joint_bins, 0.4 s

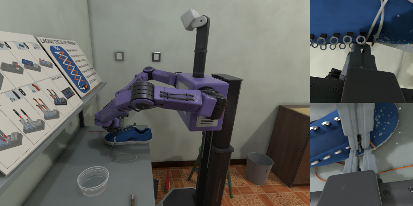R joints 103 47 62 107 -62 -60 -10, 495 -122 74, 7 34 -94, 98 -20 0, 12. L joints 104 8 45 73 21 -55 103, 504 -89 88, -26 -73 -64, 96 -20 -17, 4. Torso joints 735. Base. Camera 379 862 567, -11 -94 -31, -99 10 2

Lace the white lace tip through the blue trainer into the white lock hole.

128 128 128 128 128 128 129 0 128 128 128 128 128 128 128 0 128 128 128 128
